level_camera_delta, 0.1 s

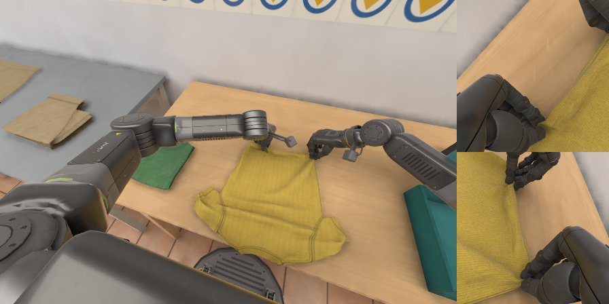R 303 539 378, 0 100 0, -68 0 73, 0, tips 14 39 125, 21 49 125, 5 50 126, -12 47 122, -28 49 109. L 129 537 421, 0 100 0, -51 0 -86, 0, tips 15 -38 125, 22 -52 126, 1 -51 126, -12 -47 121, -28 -49 109. Base. Head 18 51. Camera 565, -1 80 59, 100 2 0

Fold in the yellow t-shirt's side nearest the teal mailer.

R503485505500502500501t505534483i498482491m499491494r500500500l500500500 L503483505500500500501t504466483i497520491m503510494r500500500l500500500 B500500500
